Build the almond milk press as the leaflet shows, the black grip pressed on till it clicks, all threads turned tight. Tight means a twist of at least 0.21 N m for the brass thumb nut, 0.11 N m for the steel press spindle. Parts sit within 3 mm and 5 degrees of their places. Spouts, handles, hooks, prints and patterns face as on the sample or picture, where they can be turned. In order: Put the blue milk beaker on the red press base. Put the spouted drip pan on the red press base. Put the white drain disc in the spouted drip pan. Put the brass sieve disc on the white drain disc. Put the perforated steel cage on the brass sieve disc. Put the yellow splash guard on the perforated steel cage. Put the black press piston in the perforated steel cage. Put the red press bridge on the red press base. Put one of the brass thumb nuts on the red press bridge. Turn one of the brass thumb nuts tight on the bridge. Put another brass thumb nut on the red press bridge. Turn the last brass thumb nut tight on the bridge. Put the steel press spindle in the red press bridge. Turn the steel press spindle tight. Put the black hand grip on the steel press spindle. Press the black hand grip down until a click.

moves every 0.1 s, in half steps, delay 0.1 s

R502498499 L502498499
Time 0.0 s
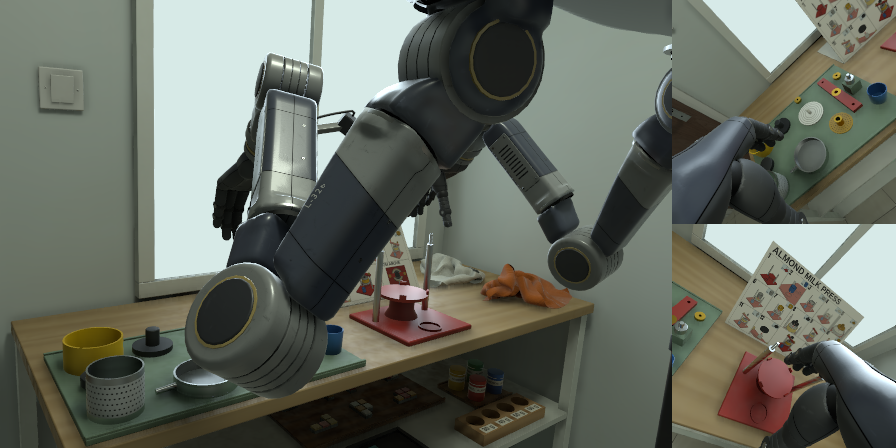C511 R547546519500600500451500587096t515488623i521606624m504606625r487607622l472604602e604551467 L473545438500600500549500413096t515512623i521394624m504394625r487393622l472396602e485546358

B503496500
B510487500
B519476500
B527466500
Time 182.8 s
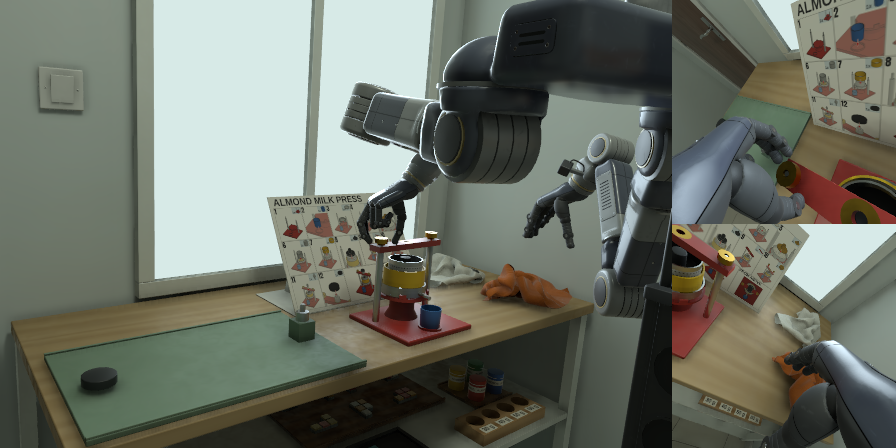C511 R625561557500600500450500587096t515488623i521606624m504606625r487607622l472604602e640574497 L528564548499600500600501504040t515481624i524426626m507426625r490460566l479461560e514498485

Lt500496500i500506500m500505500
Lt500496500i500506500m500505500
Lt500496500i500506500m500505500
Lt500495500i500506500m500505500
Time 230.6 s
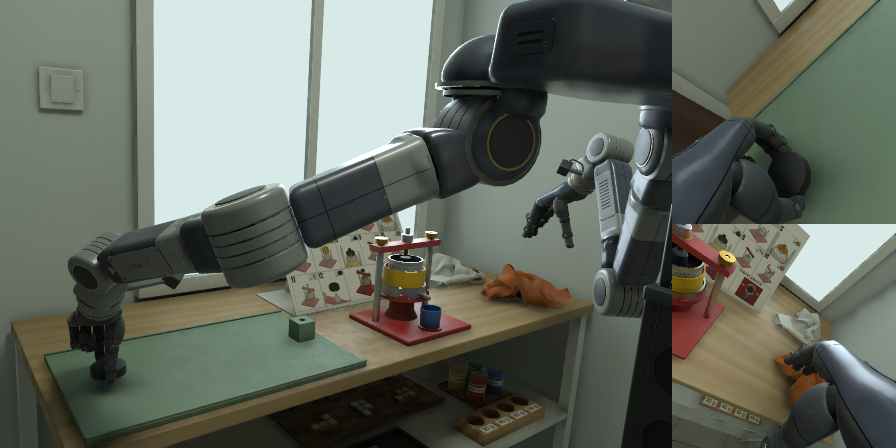C511 R624560557500600500450500587096t515488623i521606624m504606625r487607622l472604602e640574497 L414604461500600501548500412047t515484624i524423625m506422625r490460561l479461555e480530387

L574464555e491458489
L580464559r500499498l500499498e488454497
L580462559
L581464561
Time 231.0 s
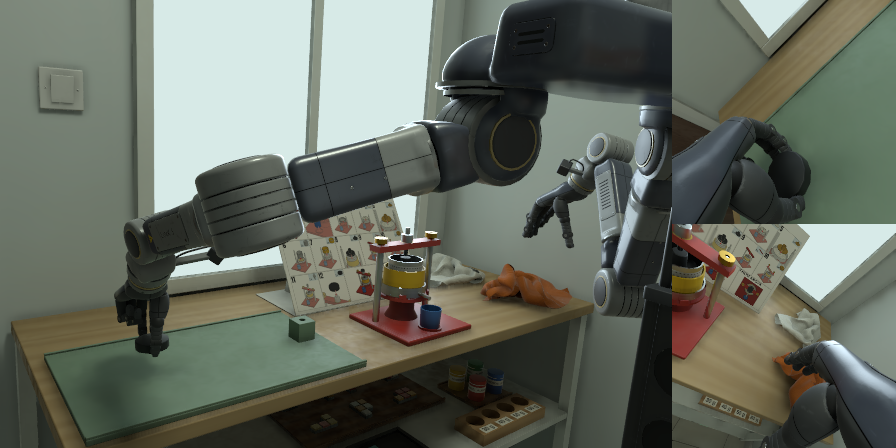C511 R624561557500600500450500587096t515488623i521606624m504606625r487607622l472604602e640574497 L430596473500600500547500412047t515484624i524423625m506422625r491460558l479460552e477520385

L581464561r499499499l500499499
L581464561e482466530
L580464559
L582464558r500499499
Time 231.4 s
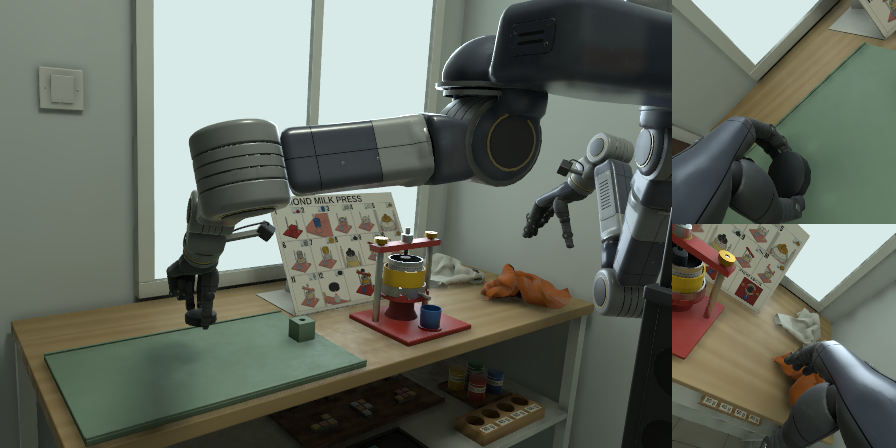C511 R624561557500600500450500587096t515488623i521606624m504606625r487607622l472604602e640574497 L447589487500600500547501412047t515484624i524423625m506422625r490459557l478459551e474514391

L580464559
L580464559e485492550
L580464559e485490561
L581464561e487492565
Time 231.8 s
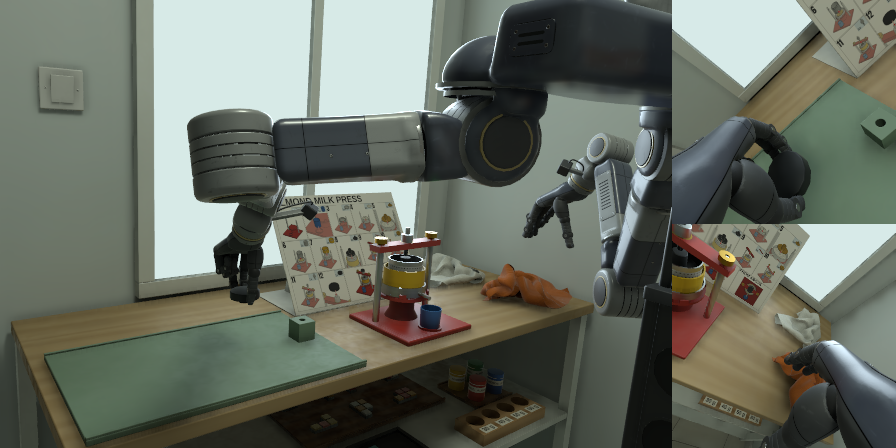C511 R624561557500600500450500587096t515488623i521606624m504606625r487607622l472604602e640574497 L462582498500600501547500412047t515484624i524423625m506422625r490458556l478459551e471513398

L580464559499502498500e490494572
L580464559e493492579
L580464559e497490584
Re498498496 L582464558e503490586
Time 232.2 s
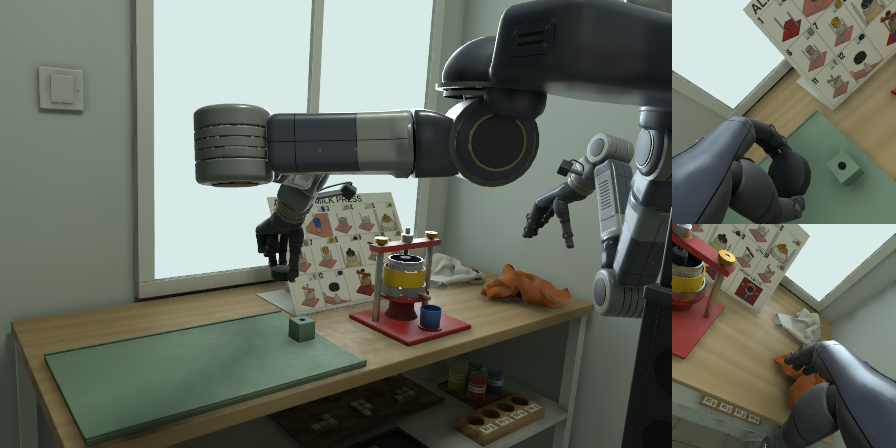C511 R625561557500600500450500587096t515488623i521606624m504606625r487607622l472604602e640575498 L482574514501600500547500412047t515484624i524423625m506422625r490458556l478459551e469510418

L580464559e508486588
Re500498496 L579464557
L579464557
L580464559
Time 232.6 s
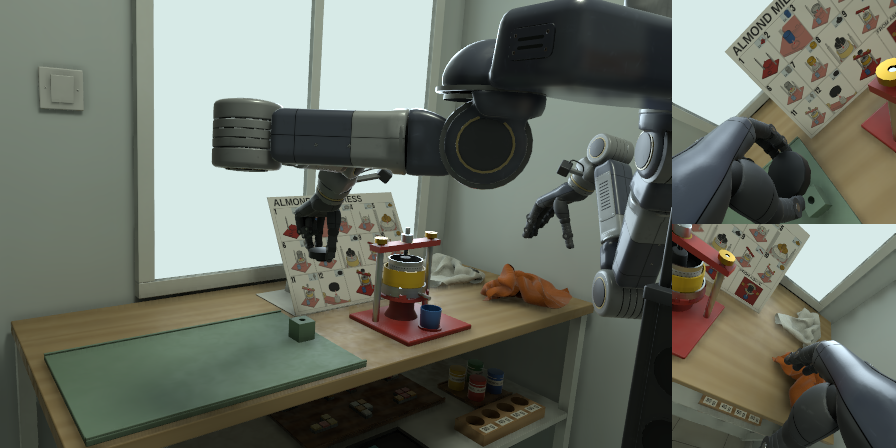C511 R625561557500600500450500587096t515488623i521606624m504606625r487607622l472604602e640575498 L497567525501600500547500412047t515484624i524423625m506422625r490458556l478459551e471507433

L582468558
L579464557e544484586
L578464558e547482582
L579464557e555482581
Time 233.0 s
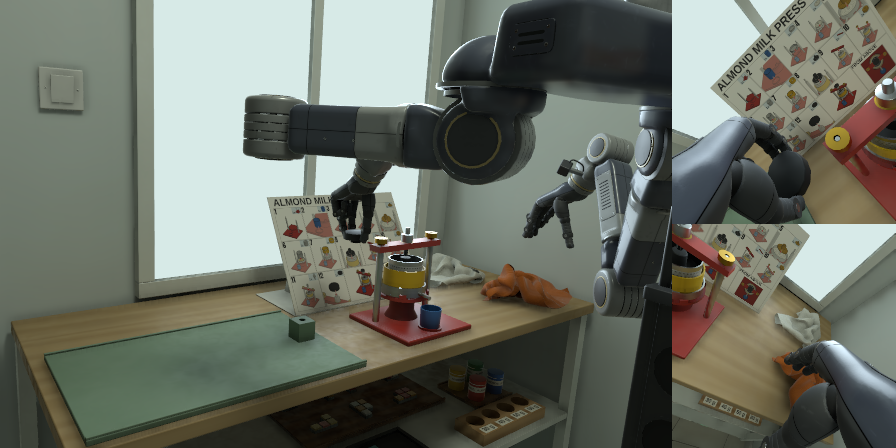C511 R625561557500600500450500587096t515488623i521606624m504606625r487607622l472604602e640574497 L517558540501600500547500412047t515484624i524423625m506422625r490458556l478459551e481504457

L579464557503502501500e559482575
L577468556e563484569
L573472553
L560482543500500500500
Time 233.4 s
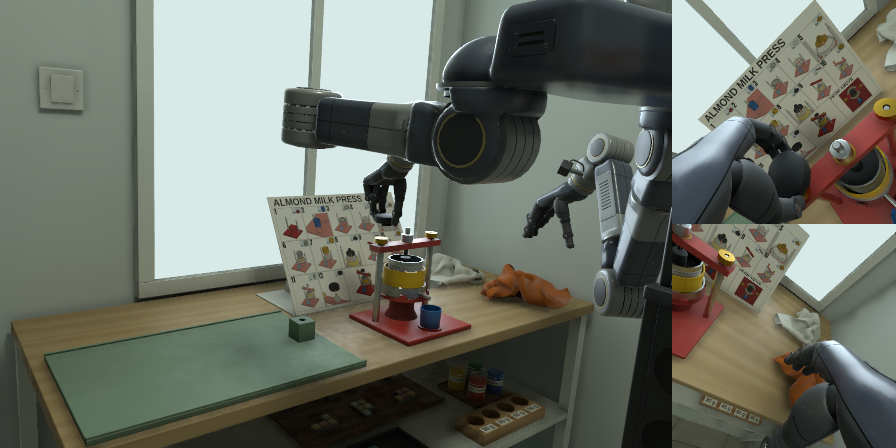C511 R625561557500600500450500587096t515488623i521606624m504606625r487607622l472604602e640574497 L534551554500600501546500411047t515484624i524423625m506422625r490458556l478459551e495500473

L547494532
L530506519
L516512511
L505508502
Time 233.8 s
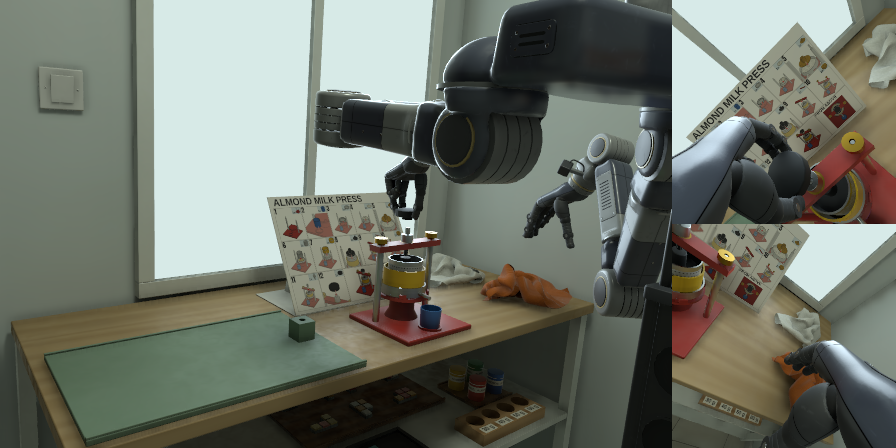C511 R625561558500600500450500587096t515488623i521606624m504606625r487607622l472604602e640574497 L544551561500600500546500411047t515484624i524423625m506422625r490458556l478459551e502501478

hold
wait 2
L499498498
L499500498
L500508496
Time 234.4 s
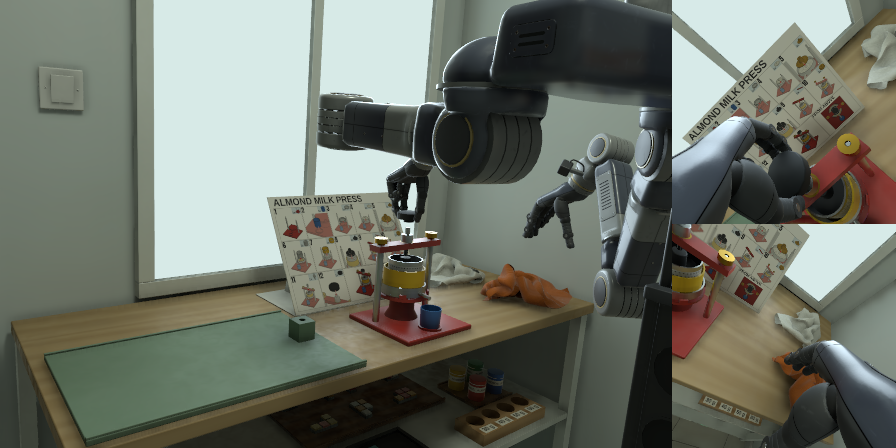C511 R625561557500600500450500587096t515488623i521606624m504606625r487607622l472604602e640574497 L544552561500600500546500411047t515484624i524423625m506422625r490458556l478459551e502502479

L499516492501500502500
L499518492e500500500
L500516496t502479496m500511497r500499500e500502500
hold
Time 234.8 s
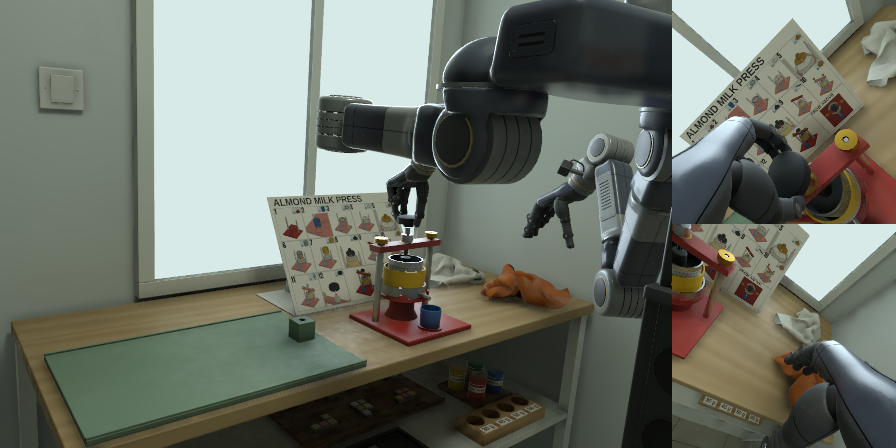C511 R625561557500600500450500587096t515488623i521606624m504606625r487607622l472604602e640574498 L544555560499600501546501411047t515484624i524423625m506422625r490458556l478459551e502502478

hold
L498500496
hold
L501500497
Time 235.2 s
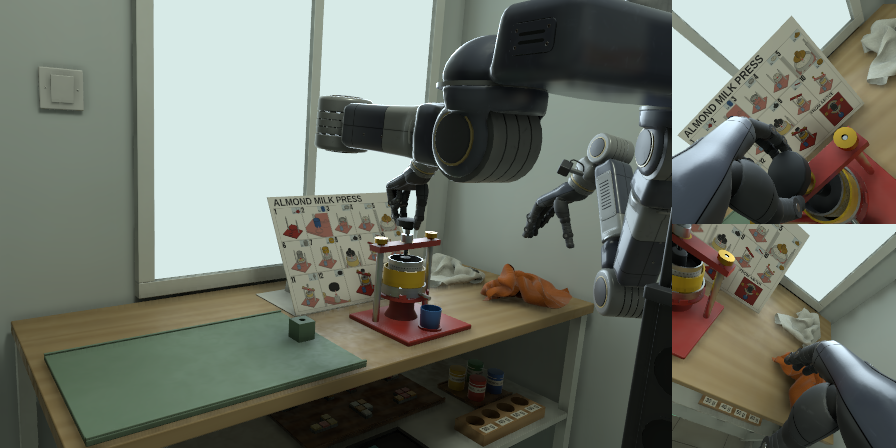C511 R625561557500600500450500587096t515488623i521606624m504606625r487607622l472604602e640574497 L544556560500600501546501411047t515484624i524423625m507422625r490457556l478459551e502503478

L501504497
L498510496
L498512496
L500510496
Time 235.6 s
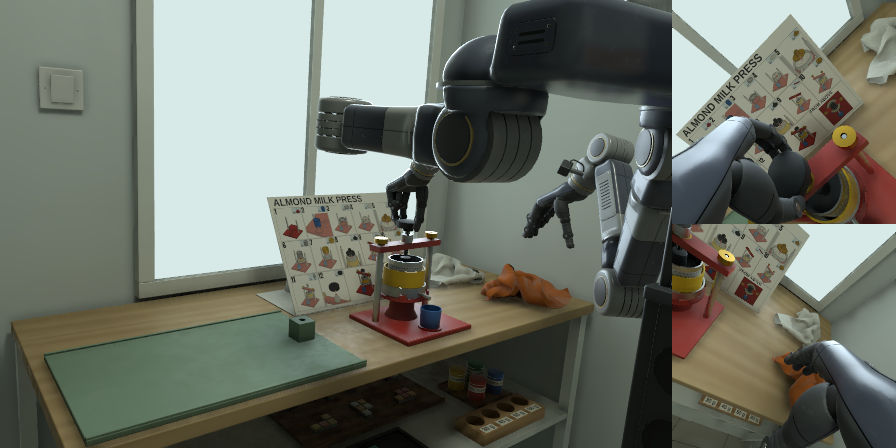C511 R625561557500600500450500587096t515488623i521606624m504606625r487607622l472604602e640574497 L544557560500600501546501411047t515484624i524423625m507422625r490457556l478459551e502504478

hold
hold
hold
L499500498t501489499i499506500m500506499
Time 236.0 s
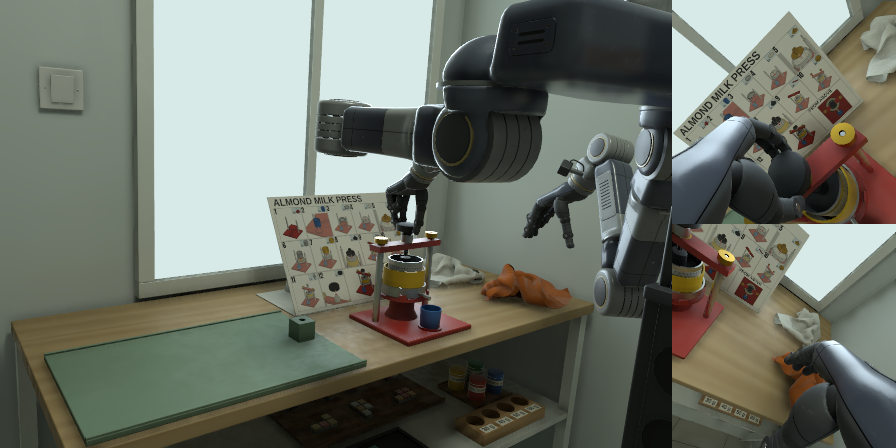C511 R625561557500600500450500587096t515488623i521606624m504606625r487607622l472604602e640574497 L544559560499600501546501411047t515485624i524423625m507422625r490457556l478459551e502504478

Lt500501500i500501500m500501500
Lt500501500i500498500m500498500
Lt500502500i500497500m500497500
Lt500503500i500496500m500496500
Lt500506500i500494500m500494500r500501502l500501501
Lt500505500m500496500r500502504l501503503
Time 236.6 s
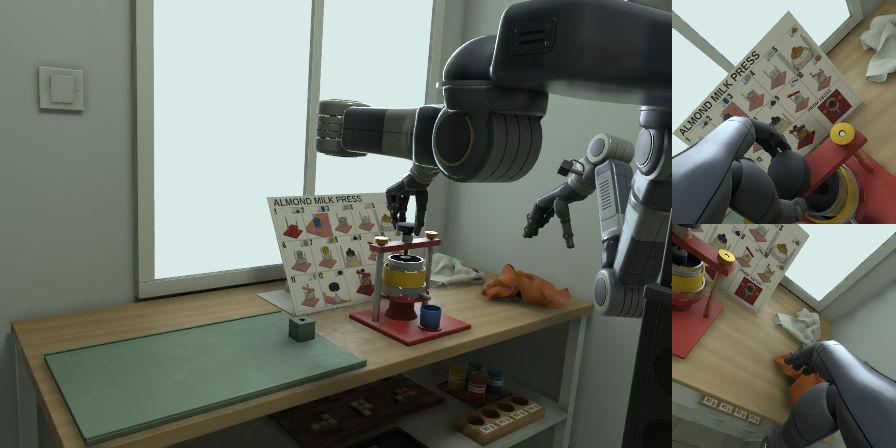C511 R625561557500600500450500587096t515488623i521606624m504606625r487607622l472604602e640574497 L544559560500600501546501411057t515489624i524418625m507417625r490458557l478459551e502504478

Lt500503500r500501503l500502505
Lr500501506
Lr500501505l500500502
L500490496r500501505l501500502
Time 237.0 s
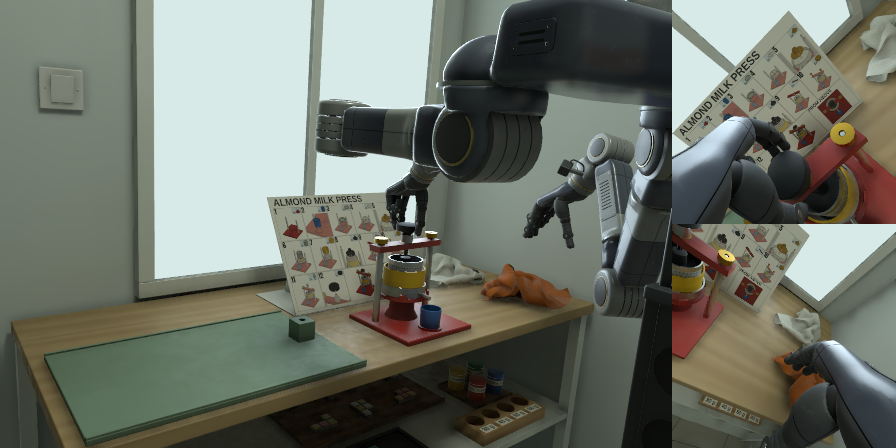C511 R625561557500600500450500587096t515488623i521606624m504606625r487607622l472604602e640574497 L544559560500600501546501411062t515492624i524415625m507415625r490459562l478461556e502504478

L500474496t500499500r500500502
L504466489499500498500r500500502l501500502
L512468477l500500502
L516480467e493484494
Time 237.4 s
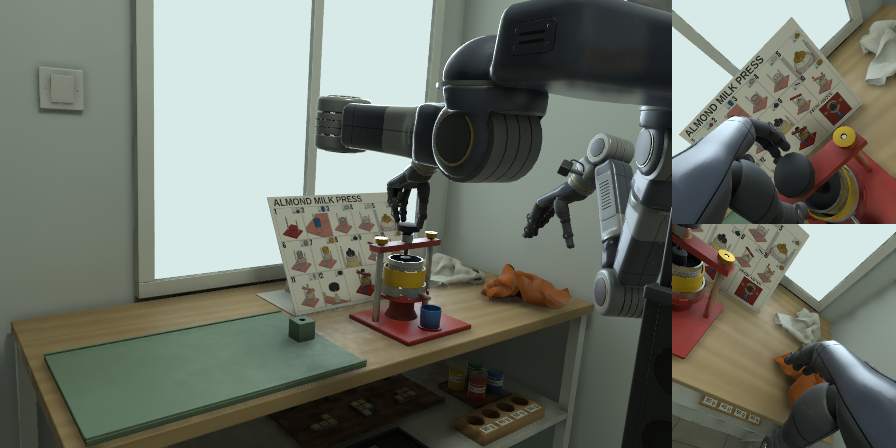C511 R625561557500600500450500587096t515488623i521606624m504606625r487607622l472604602e640574497 L545554559500600500546500411062t515492624i524415625m507415625r490460566l479461558e501503478

L520496461
L518510466
L509522481
L501528493
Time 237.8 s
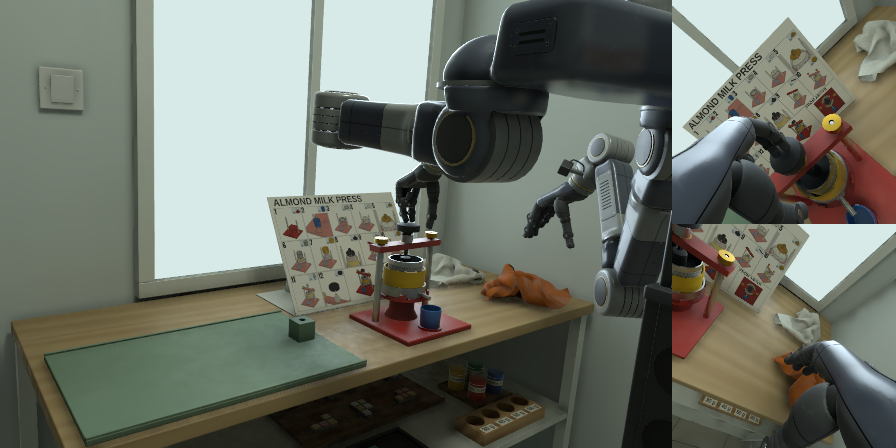C511 R625561557500600500450500587096t515488623i521606624m504606625r487607622l472604602e640574497 L549554552500600501546501411062t515492624i524415625m506415624r490460566l479461559e500502477

L500540496m500500501
L500550496i499499500
L499556494i500499501
L499560494
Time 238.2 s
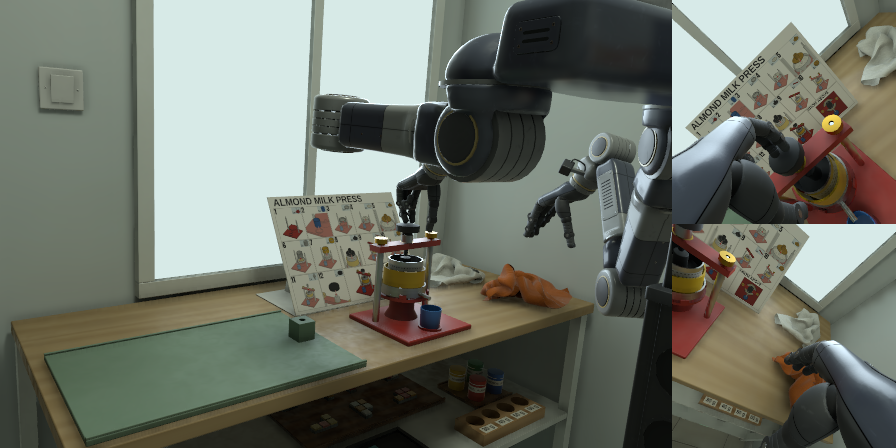C511 R625560556500600500450500587096t515488623i521606624m504606625r487607622l472604602e640574497 L549555553498600507546507411062t515492624i523415624m506415623r490460566l479461559e500503477

Lm501499503
L498558496i500499502
Lm501499504
Li500498502
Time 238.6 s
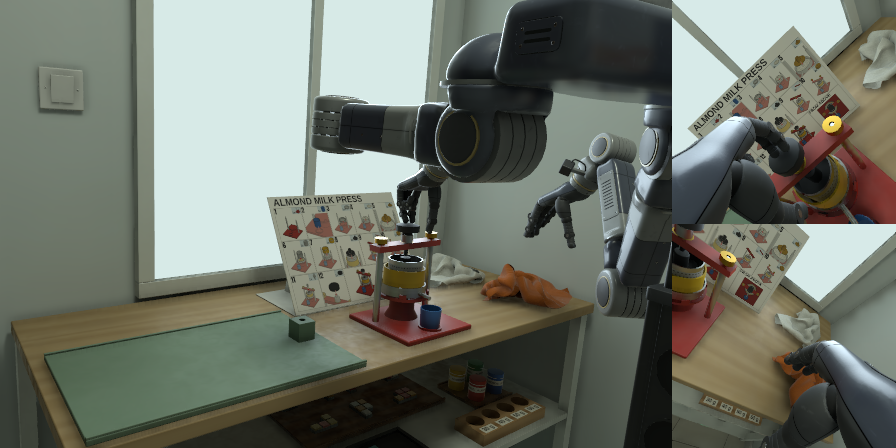C511 R625560556500600500450500587096t515488623i521606624m504606625r487607622l472604602e640574497 L549555553498600509546509412061t515492624i523416625m506415624r490460566l479461559e500504477

L498550496e502512504
L498534496m502499504e506502504
L496516500
L493496505i501498500
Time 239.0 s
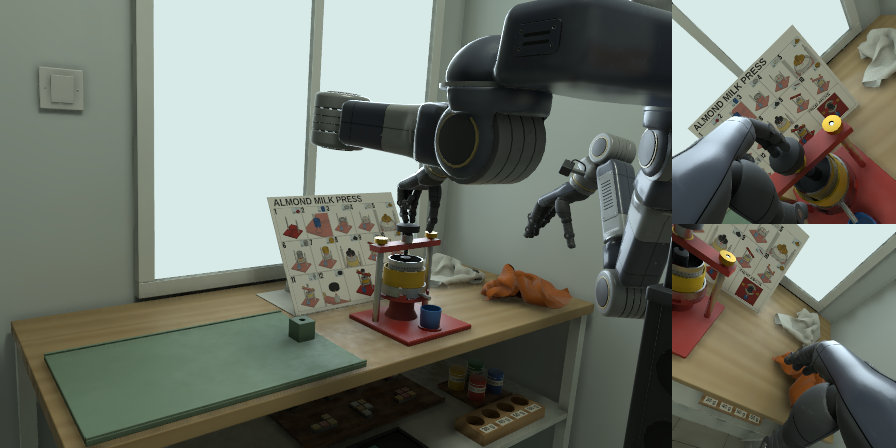C511 R625561557500600500450500587096t515488623i521606624m504606625r487607622l472604602e640575498 L549554552498600505546506411062t515492624i524415626m506415626r490460566l479461559e500502477

L488488516
L481488530i500500499m501496501
L481498532i500501499
L486514523m499500498e506504504
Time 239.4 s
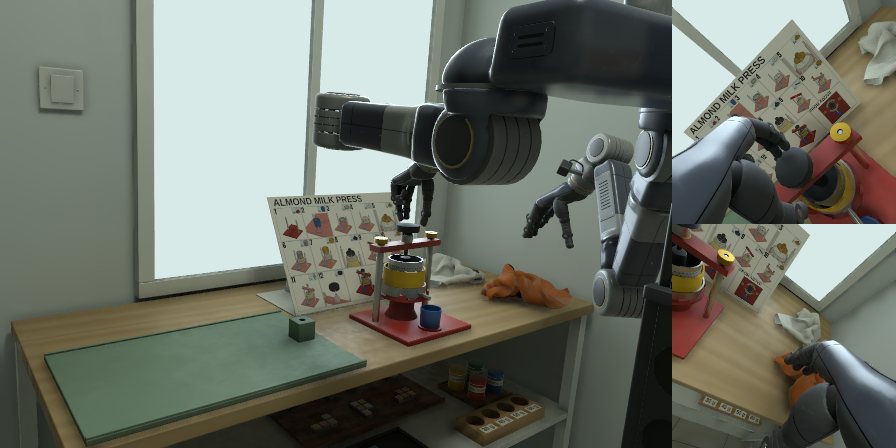C511 R625561558500600500450500587096t515488623i521606624m504606625r487607622l472604602e640574498 L545553558500600500546500411063t515492624i524414626m508414628r490460566l479461559e501502478

L490526511
L495528504
L497522499m500500499
L498510496m500500499
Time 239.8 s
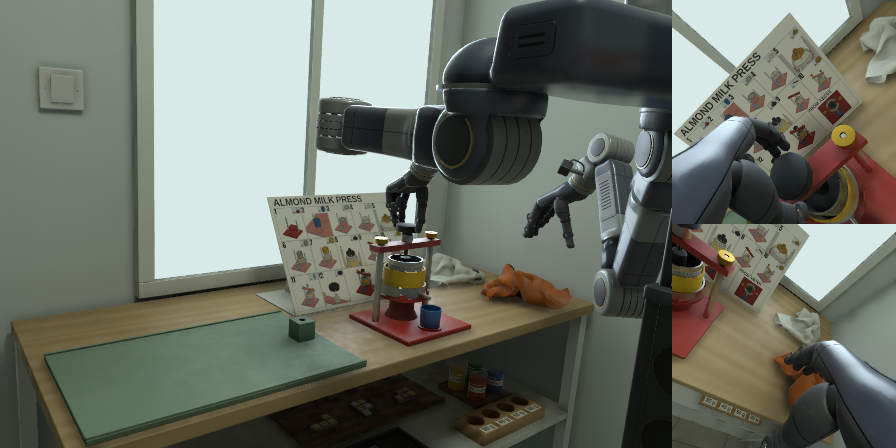C511 R625560557500600500450500587096t515488623i521606624m504606625r487607622l472604602e640574498 L544558560500600500546500411062t515491624i524414625m507415626r490460566l479461559e502503478

L498502496
hold
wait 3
L498500495
hold
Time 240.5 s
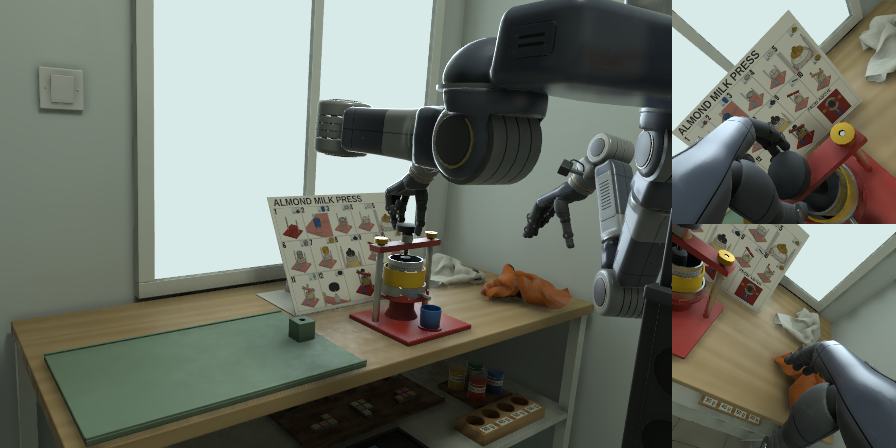C511 R625561557500600500450500587096t515488623i521606624m504606625r487607622l472604602e640574498 L544559560500600500546500411062t515491624i524414625m507415625r490460566l479461559e502504478

hold
hold
Lt500495500i500505500m500504500
Lm500505500
Lt500495500i500505500m500505500
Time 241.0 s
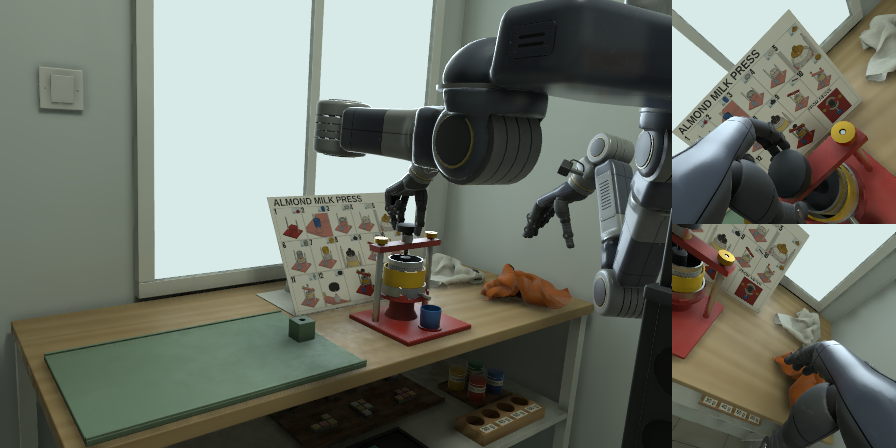C511 R625561557500600500450500587096t515488623i521606624m504606625r487607622l472604602e640574498 L544559560500600500546500411060t515491624i524416625m507415625r490460566l479461559e501504478

Lt500496500i500505500m500505500
Lt500496500i500505500m500505500
Lt500496500i499500500m499500500
Lt500498500i499501500m500501500r500500499
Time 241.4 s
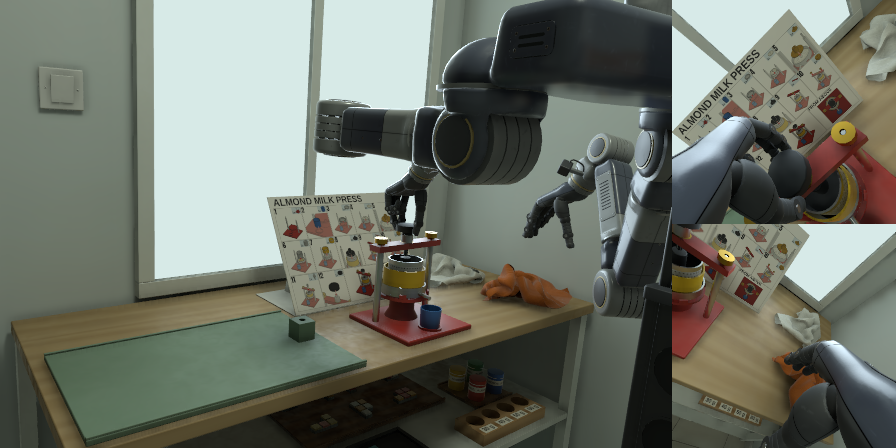C511 R625561558500600500450500587096t515488623i521606624m504606625r487607622l472604602e640574498 L544559560500600500546500411050t515485624i524420625m506421625r490460566l479461559e501504478

Lt500494499i499503499m500503499r500500498l500499499
Lt501490499i500507500m500506499r500500497l501500497
Lt501490499r500500497l501499497
Lt501489499i499507500m500507499r500500497
Li499507499r500500497l500500498
L499496498r500500497l500500498
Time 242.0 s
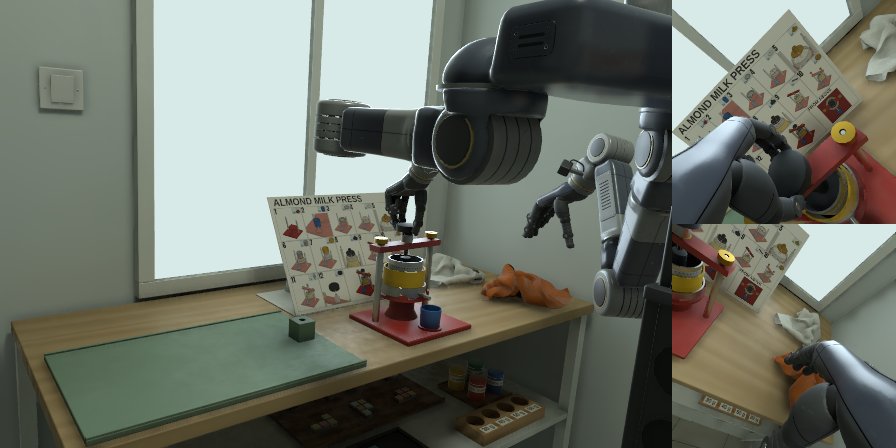C511 R625561557500600500450500587096t515488623i521606624m504606625r487607622l472604602e640574498 L544559560500600500546500411047t515484624i524421626m506422625r490460562l479460556e501504478

L499494498r500500497l500500498
hold
L500494496r500499497l500499498
hold
